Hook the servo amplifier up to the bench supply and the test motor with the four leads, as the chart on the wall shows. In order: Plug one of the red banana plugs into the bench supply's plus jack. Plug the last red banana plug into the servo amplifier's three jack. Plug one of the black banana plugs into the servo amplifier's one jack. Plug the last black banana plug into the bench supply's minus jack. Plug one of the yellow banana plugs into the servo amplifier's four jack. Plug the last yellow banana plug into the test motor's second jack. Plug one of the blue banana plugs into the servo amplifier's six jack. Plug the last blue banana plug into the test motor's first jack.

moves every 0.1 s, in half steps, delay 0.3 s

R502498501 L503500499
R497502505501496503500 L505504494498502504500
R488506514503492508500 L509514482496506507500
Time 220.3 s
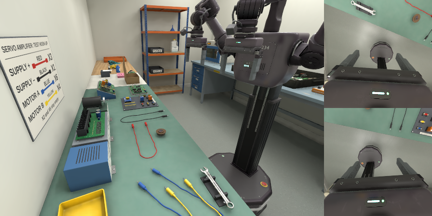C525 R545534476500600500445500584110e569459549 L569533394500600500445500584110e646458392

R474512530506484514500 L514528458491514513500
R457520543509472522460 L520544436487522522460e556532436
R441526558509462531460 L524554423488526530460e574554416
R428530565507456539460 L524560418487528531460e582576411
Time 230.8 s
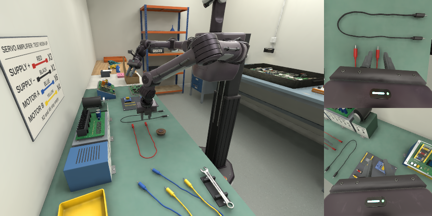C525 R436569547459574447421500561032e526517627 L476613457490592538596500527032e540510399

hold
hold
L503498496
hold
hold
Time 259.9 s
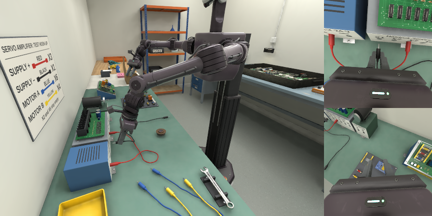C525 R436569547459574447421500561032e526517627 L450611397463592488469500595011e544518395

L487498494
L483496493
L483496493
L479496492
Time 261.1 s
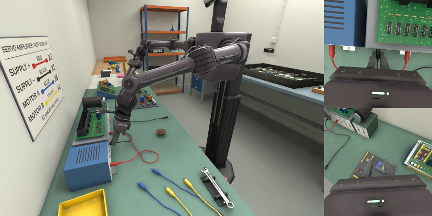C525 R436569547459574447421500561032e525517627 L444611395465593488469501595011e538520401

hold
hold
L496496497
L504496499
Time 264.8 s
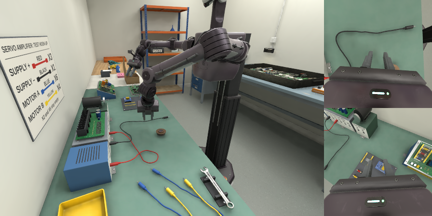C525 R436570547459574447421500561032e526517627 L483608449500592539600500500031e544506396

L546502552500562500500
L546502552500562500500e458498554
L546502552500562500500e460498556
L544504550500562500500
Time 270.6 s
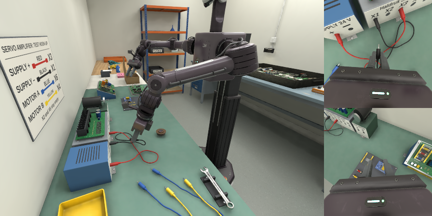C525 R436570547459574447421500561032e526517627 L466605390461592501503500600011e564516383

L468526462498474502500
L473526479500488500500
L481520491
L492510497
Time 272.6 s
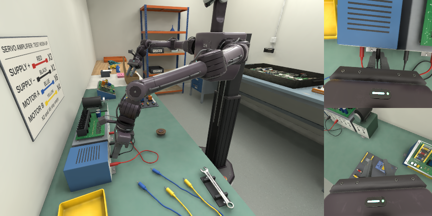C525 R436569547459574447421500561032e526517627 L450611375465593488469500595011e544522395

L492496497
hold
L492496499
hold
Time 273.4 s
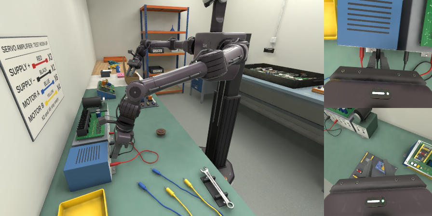C525 R436569547459574447421500561032e526517627 L450611375464593488469500595011e545522394

L504496503
hold
hold
L504496503500500502516
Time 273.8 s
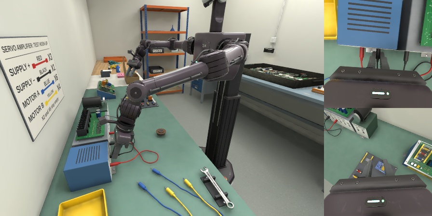C525 R435570547459574447421500561032e526517627 L450612375463592488469500595011e547522393

hold
hold
hold
L504498501500500500500
hold
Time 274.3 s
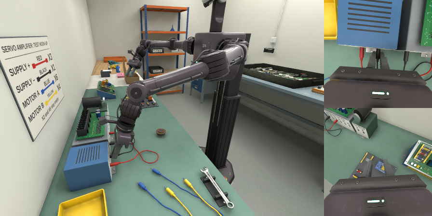C525 R436570547459574447421500561032e526517627 L451611375463592488469500595021e547522392

L502498498
L508488499
L516478501500502500500
L537472496500512500500e530480477
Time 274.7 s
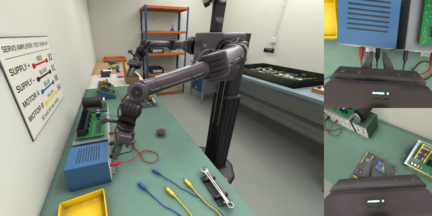C525 R436570547459574447421500561032e526517627 L451611375463592487469500595027e547522392

L559470490500524500497e555476465
L579484477500538500500e572482460
L593498469502548500500
L601506467502552500500
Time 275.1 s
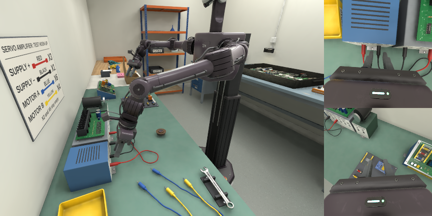C525 R435570547459574447421500561032e526517627 L456607375462592490475501597027e556518386

L601506465500554500500
L601506465500556500500
L601508467500556498500
L601506467500556498500
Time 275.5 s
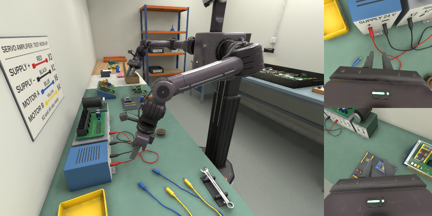C525 R436569547459574447421500561032e526517627 L477606368461592504512500599024e576516379

L603506465500556500500
L605506465500554500500
L603506465500554500500
L591510469500548500500
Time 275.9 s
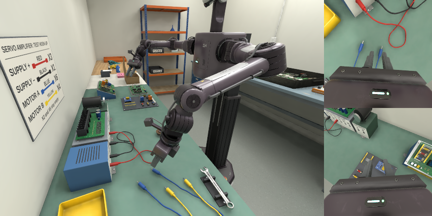C525 R436570547459574447421500561032e526517627 L499608360467592521552500585024e587515377

L573516476500540500500
L547518486498526498500
L523516494498514498500
L510508500
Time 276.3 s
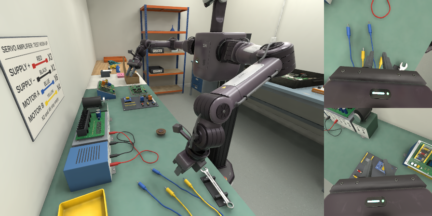C525 R436569547459574447421500561032e526517627 L520610352476592532580500560024e589515377

hold
hold
L502498500
L502500500
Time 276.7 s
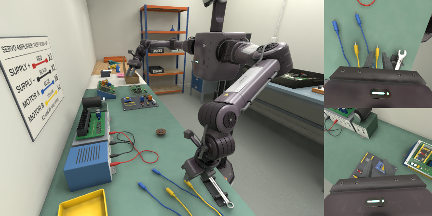C525 R436570547459574447421500561032e526517627 L525613351480592534586499552024e587516377

L499514504500498502500
L497528506500496502500
L497536504
L498536502500498500500
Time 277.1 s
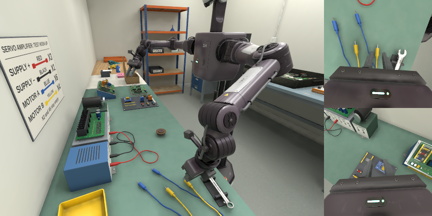C525 R436569547459574447421500561032e526517627 L525615351479592534585500552024e587516377

L500528502
L502514502
L502504502
hold
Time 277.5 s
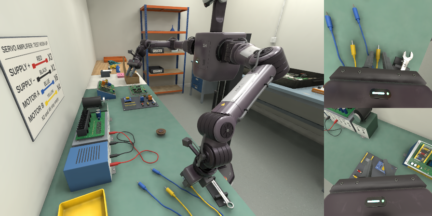C525 R436570547459574447421500561032e526517627 L524622351479592534584500554024e585520378

hold
L502500502498500500475
hold
hold
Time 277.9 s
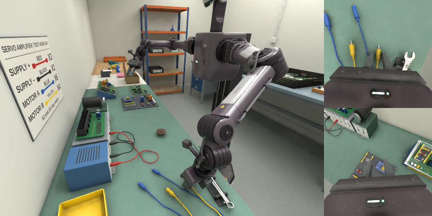C525 R436569547459574447421500561032e526517627 L524623351479592533584500554024e585520378

hold
hold
L500500500
hold
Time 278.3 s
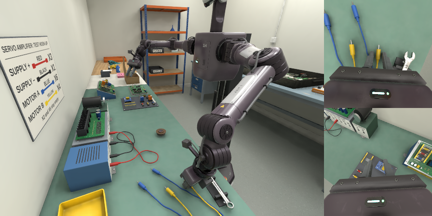C525 R436569547459574447421500561032e526517627 L524623351479592533584500554017e585520378

hold
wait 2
L500486502
L497470504
L489448514500494500500
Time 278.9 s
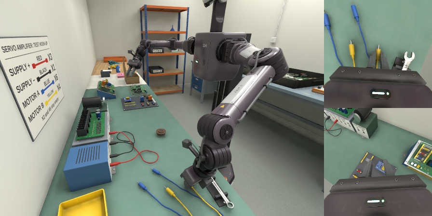C525 R436570547459574447421500561032e526517627 L524623351479592533584500554011e585520378

L477434529500486500500
L455444549502478500500
L436464568502470500500
L423482580500464500500
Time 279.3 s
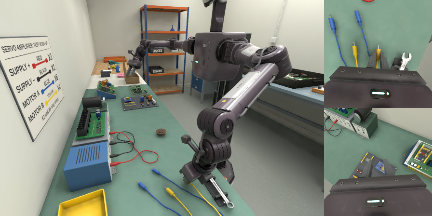C525 R436570547459574447421500561032e526517627 L522615353478592532582500557011e591517377

L418492585500460500500
L416492585500460502500
L418492585500460502500
L418494585502460500500
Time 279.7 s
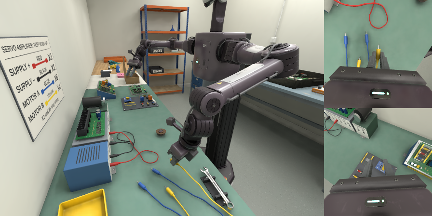C525 R436569547459574447421500561032e526517627 L507608368471592526566500575011e592517377

L418494585502460500500e432498507
L418494585500460500500
L419492583500458502500
L421494584500458500500
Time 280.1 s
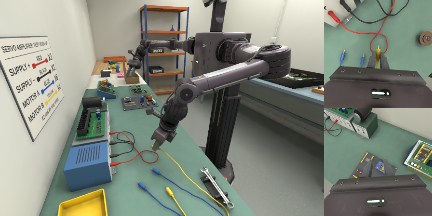C525 R436569547459574447421500561032e526517627 L488607387464592516540500592011e582517378

L421494584500460500500e396502537
L421492584500460500500
L421492582500460500500
L424496578500462500500
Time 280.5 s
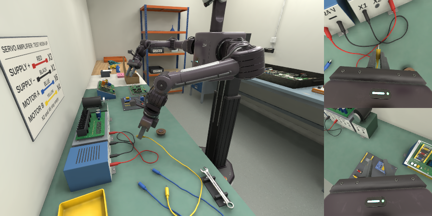C525 R436570547459574447421500561032e526517627 L469606406461592504510500600011e561518384

L427502571500464502500
L435514550500474502500
L445526525500484500500e444516567
L463526504
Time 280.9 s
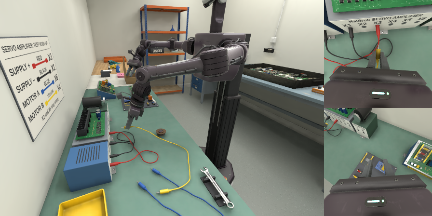C525 R435570547459574447421500561032e526517627 L451605424462592492480500598011e539521399

L480520497502498502500
L493510495
hold
hold
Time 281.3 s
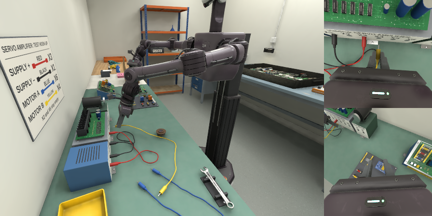C525 R435570547459574447421500561032e526517627 L440611429463592488470501595011e531524409

hold
L497496495
L491496492
L489496492
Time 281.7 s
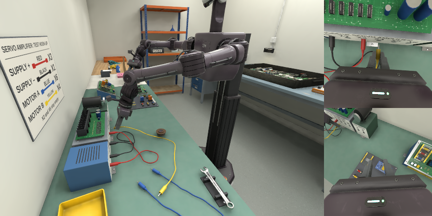C525 R436570547459574447421500561032e526517627 L439612429463592488469500595011e531524409

L489498494
L487498494
L487498494498498500500
L483498493
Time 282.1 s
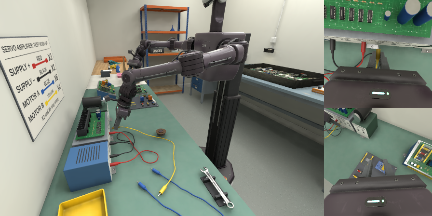C525 R436570547459574447421500561032e526517627 L437611427463592488470500595011e530524412

L479498490500500502500
L477498490
L475498490
L477498490
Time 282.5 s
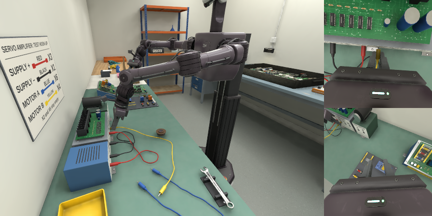C525 R436569547459574447421500561032e526517627 L435611427464593487469501595011e527525416

hold
L489498494
L495498495
hold
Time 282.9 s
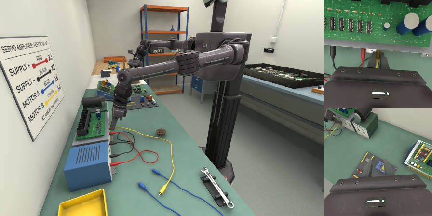C525 R436569547459574447421500561032e525517627 L434611427465593488469501595011e526525418

L494498497
hold
hold
L500498498
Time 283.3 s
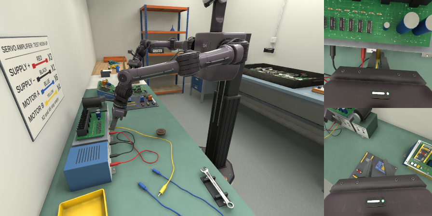C525 R436570547459574447421500561032e525517627 L434611427464592488469501595011e527525416

L506498501
hold
L508496501
hold
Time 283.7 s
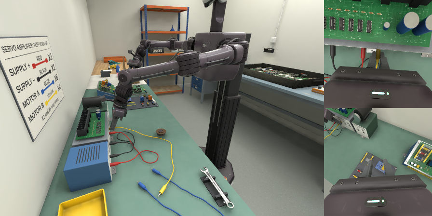C525 R435570547459574447421500561032e526517627 L433611427463592487469501595011e528525415

hold
L504496499
hold
hold
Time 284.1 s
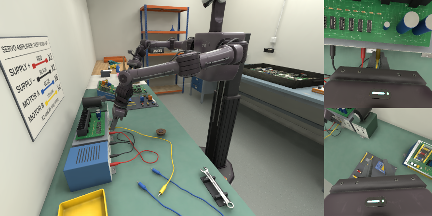C525 R435570547459574447421500561032e526517627 L433612427463592487469501595011e528525414

hold
L504498499
hold
hold
hold
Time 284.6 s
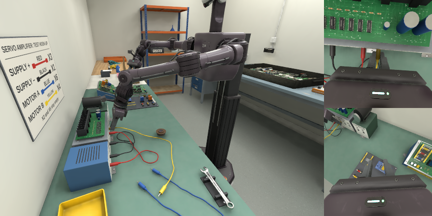C525 R436570547459574447421500561032e526517627 L433611426463592487469501595011e528525414

L504498499500500500516
hold
hold
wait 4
L508490499
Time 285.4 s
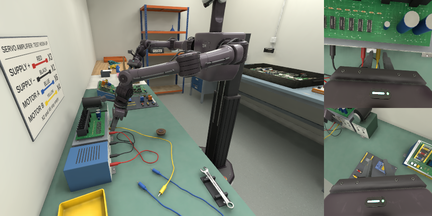C525 R436570547459574447421500561032e526517627 L434611426463592487469501595027e528525414

L514478500
L526468488500496500500
L540462466500494500504
L551466438500490500500
L561476415502486498500
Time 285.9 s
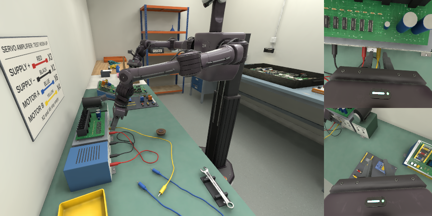C525 R435570547459574447421500561032e526517627 L435608426463592487469501595027e530523411

L566484402502486498500e557488441
L564484397500486500500e558484447
L564484399500484500500
L566484400500484500500
